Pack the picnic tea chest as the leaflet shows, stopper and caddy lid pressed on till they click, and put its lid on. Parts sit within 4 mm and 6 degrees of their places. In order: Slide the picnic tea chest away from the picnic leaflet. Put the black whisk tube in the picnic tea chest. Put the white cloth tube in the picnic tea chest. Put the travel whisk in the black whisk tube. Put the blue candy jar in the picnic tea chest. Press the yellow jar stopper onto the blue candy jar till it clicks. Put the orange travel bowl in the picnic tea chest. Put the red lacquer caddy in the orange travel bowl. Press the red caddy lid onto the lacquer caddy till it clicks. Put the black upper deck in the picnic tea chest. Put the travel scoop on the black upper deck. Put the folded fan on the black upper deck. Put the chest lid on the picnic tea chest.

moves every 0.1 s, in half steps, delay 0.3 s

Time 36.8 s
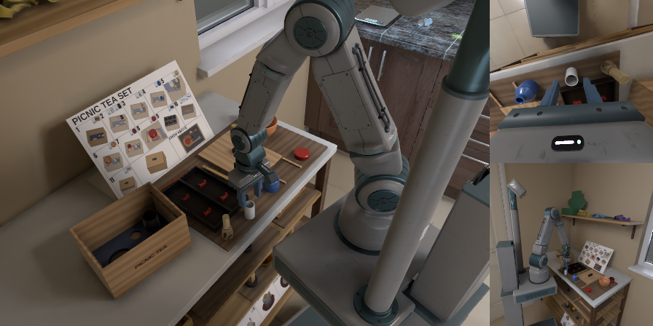C542 R497705433500600500427500432047e529564409

hold
hold
R500498500502500501460
R500500500500500500460
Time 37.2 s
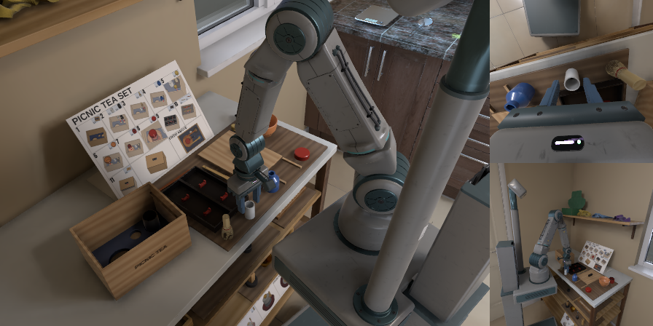C542 R497711434500600500427500432047e521569414

R500500500500500500460
R500500500500500500490
R500500500500500500490
R500500500500500500490
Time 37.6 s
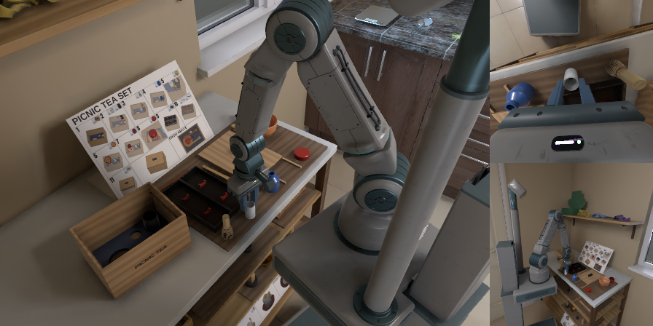C542 R497711434500600500427500432029e522569414

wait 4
R501472498
R500440497
R492414494499496502500
R477406494497492500500
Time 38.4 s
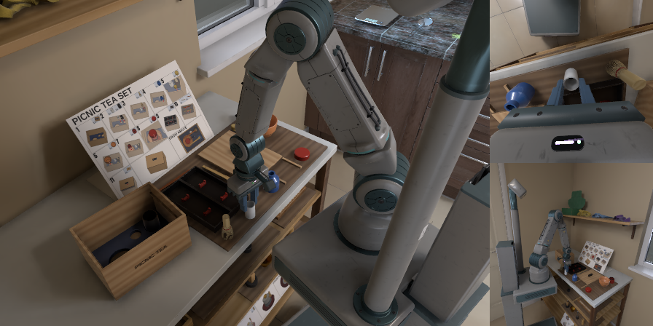C542 R497711434500600500427500432029e522569414

R448416490498488499500
R420432485500482500500e506494475
R404446480500480500500e480504480
R399454480500480500500
